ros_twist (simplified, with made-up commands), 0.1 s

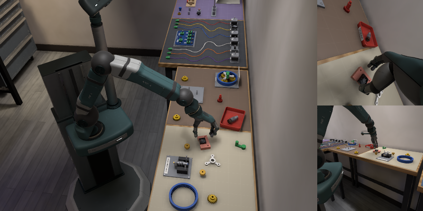R 411 430 52, 17 -19 -97, 33 93 -13, 58, tips 15 11 124, 24 84 126, 6 83 125. Base. Camera 1146 -165 1117, -65 33 -68, 50 87 -5

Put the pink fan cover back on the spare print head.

twist: {linear: {x: -0.006, y: 0.003, z: -0.071}, angular: {x: 0.00, y: 0.00, z: 0.00}}
gripper: {position: 0.058}
thumb: {thumb_x: 0.000, thumb_y: 0.000, thumb_z: 0.000}
index: {index_x: 0.000, index_y: 0.000, index_z: 0.000}
middle: {middle_x: 0.000, middle_y: 0.000, middle_z: 0.000}
cmd_vel: {linear: {x: 0.000, y: 0.000}, angular: {z: 0.00}}
